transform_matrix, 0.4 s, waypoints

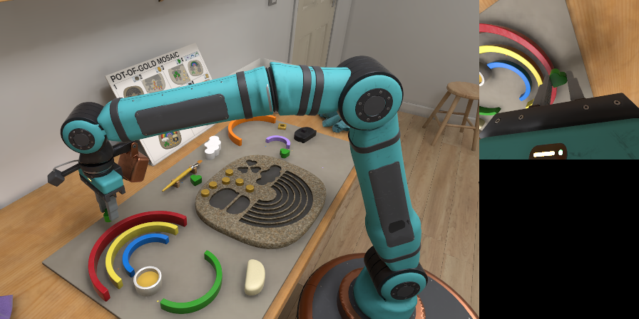R 529 609 74, 1 0 -100, 99 12 1, 29. Camera -124 783 645, 61 -55 -57, -65 -76 2
matrix: -0.122 0.992 0.007 0.529 0.992 0.122 0.004 0.609 0.003 0.008 -1.000 0.074; gripper: 0.029

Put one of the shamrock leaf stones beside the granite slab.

matrix: -0.665 0.747 0.002 0.517 0.747 0.665 0.005 0.517 0.003 0.005 -1.000 0.075; gripper: 0.000
